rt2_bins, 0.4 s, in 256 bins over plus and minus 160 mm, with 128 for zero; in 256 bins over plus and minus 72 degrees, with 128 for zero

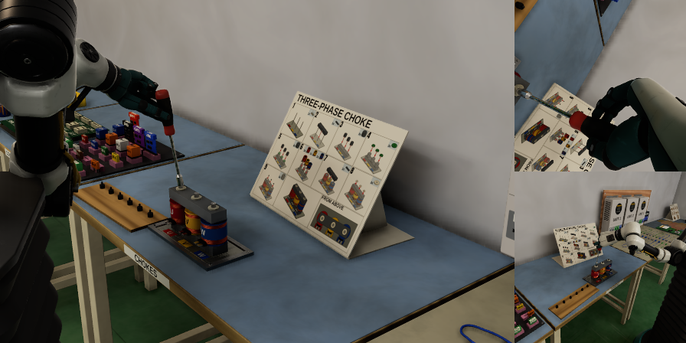R 557 -319 274, -4 -85 -52, 97 8 -21, 23, tips 14 31 124, 23 70 124, 6 69 125, -10 43 56, -22 42 51. Base. Camera -828 -347 663, 93 -11 -35, -13 -99 -1

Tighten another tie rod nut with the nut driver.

0 129 120 129 135 127 118 233 128 128 128 128 128 128 128 128 128 128 128 128 128 128 128 128 128 128
